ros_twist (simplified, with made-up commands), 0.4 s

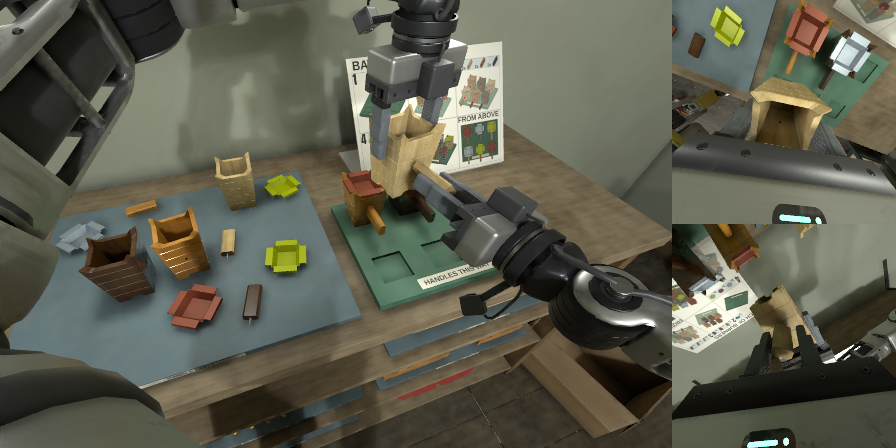R 460 64 1091, 55 84 0, -80 52 29, 34. L 505 126 1113, 0 1 -100, 83 -56 -1, 71. Base. Head 26 45. Camera 113 36 1338, 63 32 -71, 45 -90 0

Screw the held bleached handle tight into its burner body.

right_twist: {linear: {x: -0.001, y: 0.000, z: 0.000}, angular: {x: -1.18, y: -1.80, z: 0.00}}
right_gripper: {position: 0.000}
left_twist: {linear: {x: 0.000, y: 0.000, z: 0.000}, angular: {x: 0.00, y: 0.00, z: 0.00}}
left_gripper: {position: 0.061}
cmd_vel: {linear: {x: 0.000, y: 0.000}, angular: {z: 0.000}}
head: {pan: 0.00, tilt: 0.00}
